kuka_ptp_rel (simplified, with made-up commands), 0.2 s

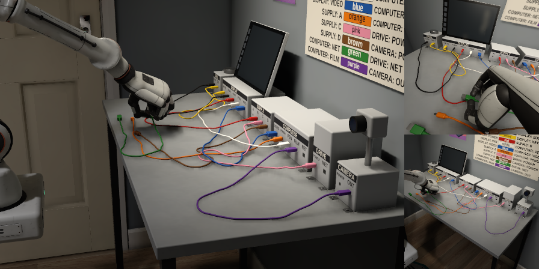R joints -18 -12 132 6 21 18, 526 215 827, 2 41 -91, 99 -11 -3, 0, tips 24 52 154, 25 82 157, 9 64 89, -14 61 79, -31 60 72. Torso joints 290. Base. Camera 268 -1483 1327, 23 92 -31, 97 -24 -1

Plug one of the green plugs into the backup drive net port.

PTP_REL {A1 -2.83, A2 0.33, A3 -0.60, A4 -16.96, A5 0.36, A6 21.93}
